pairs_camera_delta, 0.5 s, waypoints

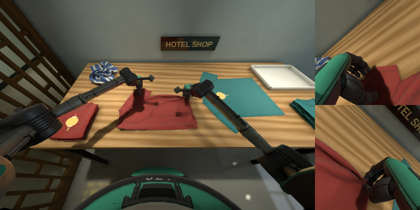R 172 -42 651, 0 56 83, -1 -83 56, 0, tips 17 44 121, 20 60 125, 4 59 125, -12 54 122, -28 55 109. L -114 -100 685, 1 57 82, 0 82 -57, 48, tips 15 -15 125, 21 -78 125, 4 -79 125, -12 -79 122, -28 -81 109. Base. Head 0 48. Camera 1322, 0 -60 -80

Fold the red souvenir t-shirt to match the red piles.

R: position x=+0 y=+0 z=+0 grip=-1 thumb thumb_x=+2 thumb_y=+23 thumb_z=-12 index index_x=-1 index_y=-19 index_z=-7 middle middle_x=+0 middle_y=-9 middle_z=-4 ring ring_x=+0 ring_y=+1 ring_z=+0 little little_x=+0 little_y=+0 little_z=+0 | L: position x=+1 y=+8 z=+10 rotation rx=+0.0 ry=-0.3 rz=-0.4 grip=+1 thumb thumb_x=+0 thumb_y=+0 thumb_z=+0 index index_x=+0 index_y=+0 index_z=+0 middle middle_x=-1 middle_y=+0 middle_z=+0 ring ring_x=+0 ring_y=+0 ring_z=+0 little little_x=+0 little_y=+0 little_z=+0 | base forward=+0 left=+0 turn_left=+0.0
